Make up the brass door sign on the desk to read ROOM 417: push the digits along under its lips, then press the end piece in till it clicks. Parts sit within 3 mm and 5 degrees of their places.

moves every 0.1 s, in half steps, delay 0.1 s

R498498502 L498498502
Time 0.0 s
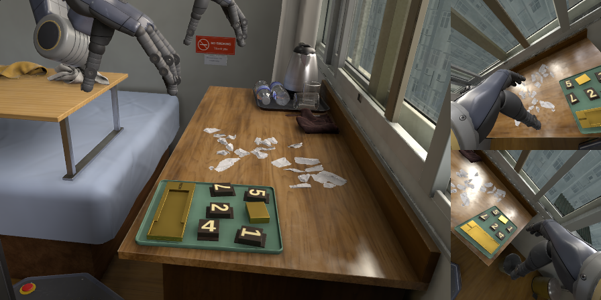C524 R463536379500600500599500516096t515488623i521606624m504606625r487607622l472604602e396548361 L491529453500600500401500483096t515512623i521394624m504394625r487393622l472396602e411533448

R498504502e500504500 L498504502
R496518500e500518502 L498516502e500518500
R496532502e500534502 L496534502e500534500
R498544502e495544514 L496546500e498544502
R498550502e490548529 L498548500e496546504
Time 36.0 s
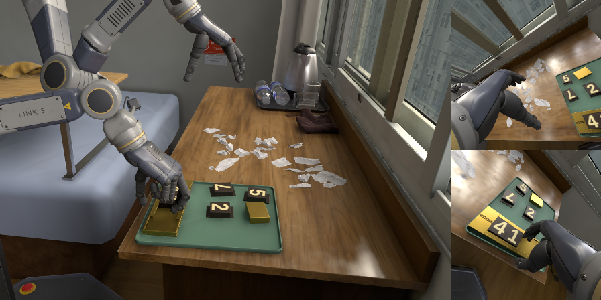C524 R466604407489599500599511494050t515514624i523579626m506579625r490540566l478540559e372566388 L491549453500600500401500483096t515512623i521394624m504394625r487393622l472396602e412553448

R496500504
hold
hold
hold
R498486500t500495500i500505499m500505500 L496500506
R500472498500502500500i500506499 L493500514
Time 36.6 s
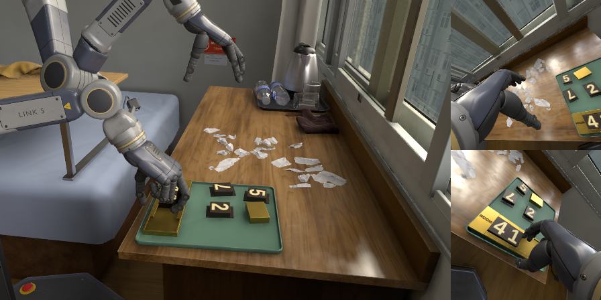C524 R466604407490599500599510494050t515514624i524579626m506579625r490540566l478540559e372566388 L491549453500600500401500483096t515512623i521394624m504394625r487393622l472396602e412553448

R506470502500510498500i500506499 L487498525
R514478507500520498500i500502500 L482498531
R527490520500534498500 L478500539
R540500532500548498500i500499501 L477500547
R548504539500560496500 L475498552
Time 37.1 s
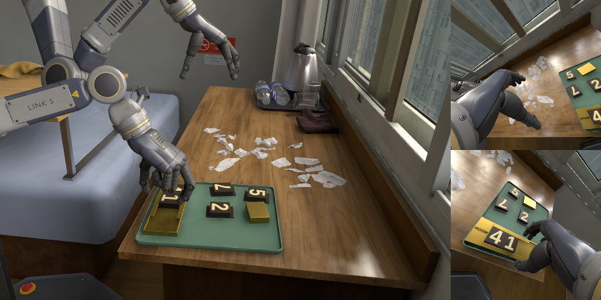C524 R470599410491600502597509478060t515509624i524585625m506584625r490540566l478540559e380569385 L488549460500600500401500483096t515512623i521394624m504394625r487393622l472396602e411555451

R552506541498566496500 L473500554
R554504541496570496500 L471500556
R555502543498570494500 L471500556
R557500545498570494500 L473498552
R555500545498570496500 L475498548
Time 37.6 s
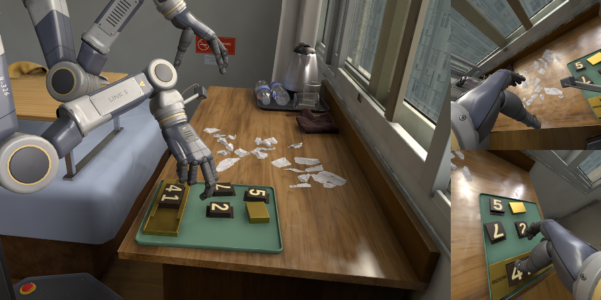C524 R485601420497600503567504426060t515509624i524584626m506584625r490540566l478540559e421568380 L481549475500600500401500483096t515512623i521394624m504394625r487393622l472396602e411558456

R551500543498564498500 L476498543e504500508
R542500538498554498500 L480498535
R529500524498538498500 L485500523
R517502515500524500500 L491500515
R506500506500512500500 L494498506
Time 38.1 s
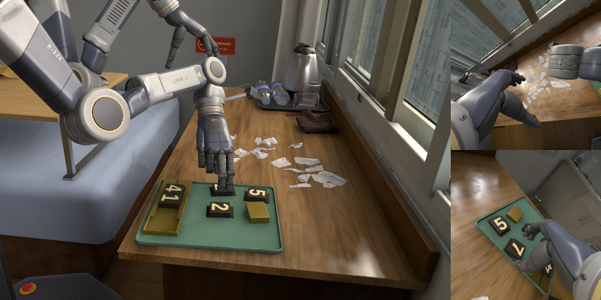C524 R497601431500600500519500402060t515509624i524584626m506584625r490540566l478540559e442555398 L476549485500600500401500483096t515512623i521394624m504394625r487393622l472396602e411559459

hold
hold
R500500498
hold
hold
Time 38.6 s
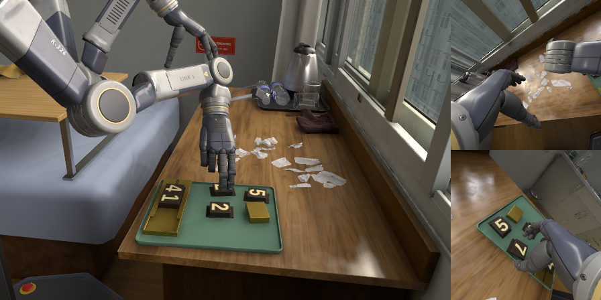C524 R499601432500600500514500401060t515509624i524584626m506584625r490540566l478540559e444553401 L475549486500600500401500483096t515512623i521394624m504394625r487393622l472396602e412559459

hold
R498498498
R500498496 L496498498
hold
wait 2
R496512500t500505500i500496500m500495500
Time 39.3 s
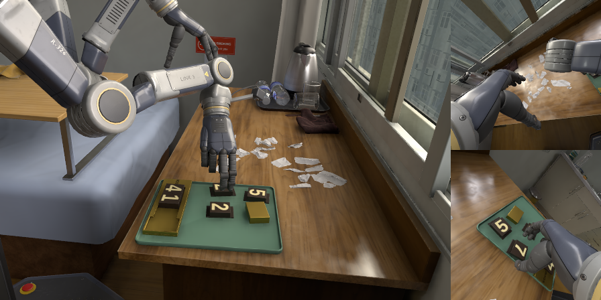C524 R499601431500600500514500401060t515509624i524584626m506584625r490540566l478540559e444553400 L475549486500600500401500483096t515512623i521394624m504394625r487393622l472396602e411559459

R496524500
R498524500500502500500t500505500i500495500m500495500
R498518500t500504500i500495500m500495500
R498510500t500504500i500495500m500495500
R498504498t500504500i500495500m500495500
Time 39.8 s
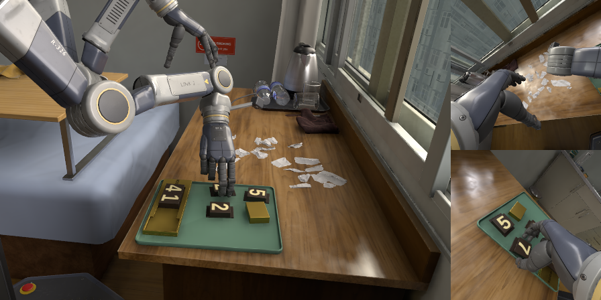C524 R499607431500600500513500401047t515515624i524578626m506577625r490540566l478540559e443554401 L475549486500600500401500483096t515512623i521394624m504394625r487393622l472396602e411559459

Rt500504500i500494500m500495500
Rt500504500i500494500m500495500
Rt500505500i500494500m500495500
Ri500499500m500495500
Rt500505500m500495500
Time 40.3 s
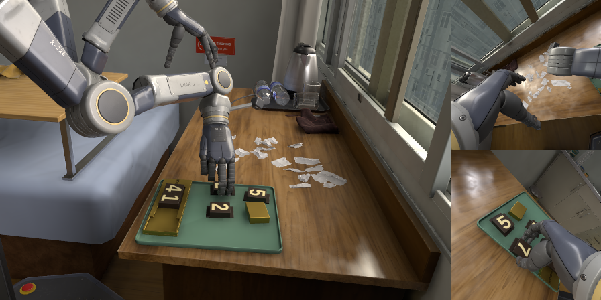C524 R499607431500600500513500401039t515517625i524571626m506570625r490540566l478540559e443554401 L475549486500600500401500483096t515512623i521394624m504394625r487393622l472396602e411559459

Ri500496499m500499499
Rt501510498i499493498m500497498r500501498l501500499
Rt501516497i499491498m500495497r500500497l501500497
Rt501517497m500494498
Rr500500497
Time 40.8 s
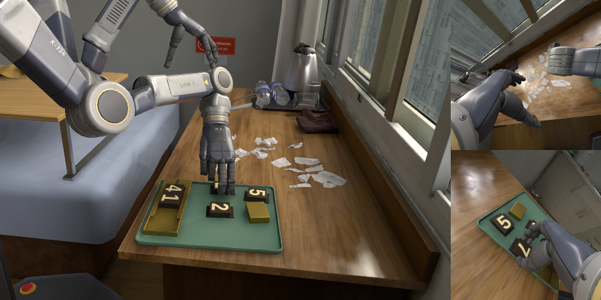C524 R499607431500600500513500401036t515518624i524570625m506568624r490540564l479540558e443554401 L475549486500600500401500483096t515512623i521394624m504394625r487393622l472396602e411559459

R498498498i499492499r500500497l501500498
R498486498l501500498
R498470498500498500500r500500497l500500498
R498458498500494498500e507496488
R494458494500486500500i499491498r500501497l500500498
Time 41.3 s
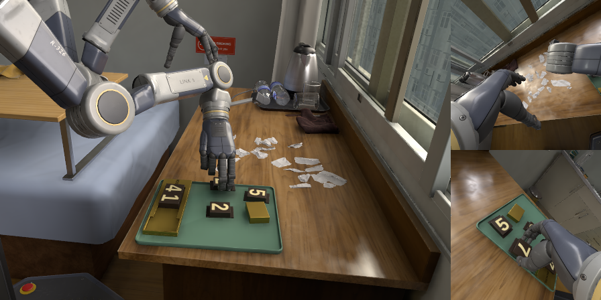C524 R499603431500600500514500401036t515518624i524570626m506569625r490540560l479540554e443554401 L475549486500600500401500483096t515512623i521394624m504394625r487393622l472396602e412559459

R489472489502472502500
R485488483502458502500
R481496475500444502500r499501498l500501498
R476498473500434504500
R474500473502432504500
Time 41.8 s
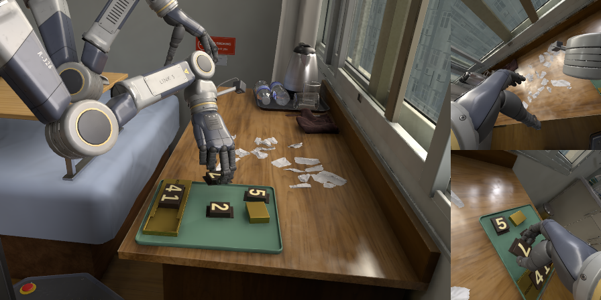C524 R495598427498600501550502414036t515518624i524570626m506569625r490541557l479540552e438559390 L475549486500600500401500483096t515512623i521394624m504394625r487393622l472396602e411559459

R476500473502430504500r500502499l500501499e436532438
R476500471500430504500e429528446
R476500473498432504500
R476500473498432504500
R474500473498430504500
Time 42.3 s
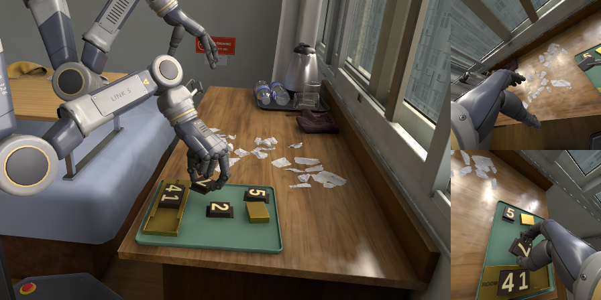C524 R489598419493600499592506462036t515518624i524570626m506569625r490543556l478542551e419568375 L475549486500600500401500483096t515512623i521394624m504394625r487393622l472396602e412559459

R474498473496430504500
R476498473496430502500
R476500473496430502500
R476500473496432502500
R476500473494430502500
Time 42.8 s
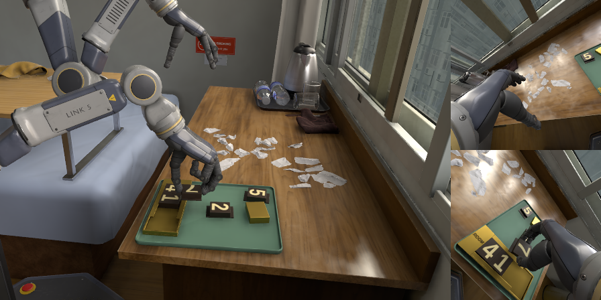C524 R482598412492599492596509527036t515518624i524570626m506569625r490543556l478542551e395571380 L475549486500600500401500483096t515512623i521394624m504394625r487393622l472396602e412559459

R474500471494430502500
R474500471494430502500
R474500473494430500500
R474500473494430500500
R472500474494430500500
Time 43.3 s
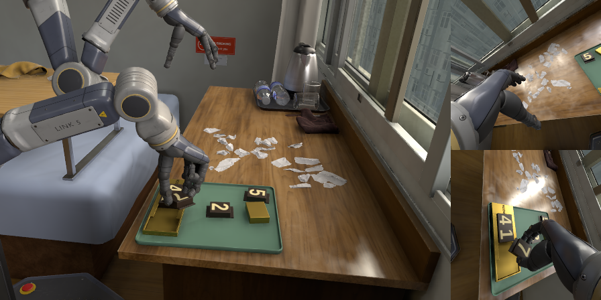C524 R476598404499599485559513579036t515518624i524570626m506569625r490543556l478542551e393571383 L475549486500600500401500483096t515512623i521394624m504394625r487393622l472396602e412559459

R474498473494430500500
R474500473494432500500
R479504477496444500500
R483506483496458498500
R489514491498476500500
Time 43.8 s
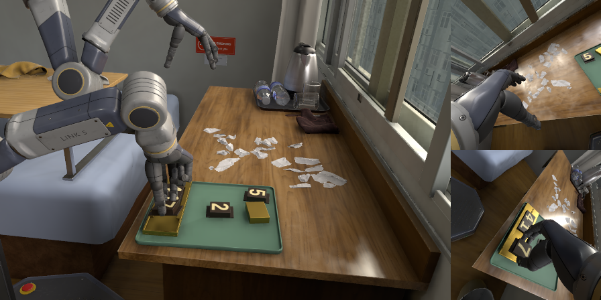C524 R471598398509598483505517599036t515518624i524570626m506569625r490543556l478542551e398571378 L475549486500600500401500483096t515512623i521394624m504394625r487393622l472396602e412559459

R494520496500490500500
hold
R498504500
R500500500498500500500
hold
